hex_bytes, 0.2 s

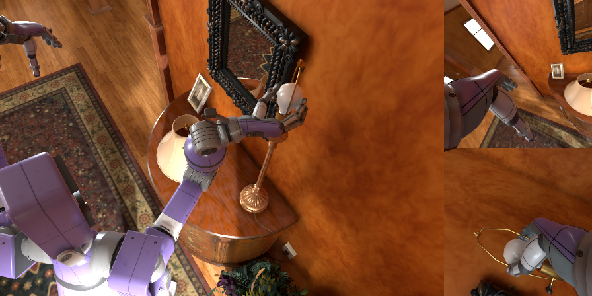R 176 543 458, 60 -25 76, 78 0 -62, 54, tips 16 12 125, 21 81 126, 4 81 126, -13 76 122. L -474 611 638, 0 100 0, -20 0 -98, 96, tips 15 12 123, 21 -106 124, 4 -106 125, -13 -107 122. Camera 1246, 3 87 50, 100 -3 0

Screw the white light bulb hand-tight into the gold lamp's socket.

8037F17FA61880178299B800800800800800800800800800800800800800800800800800800000800800800800800800800800800800800800
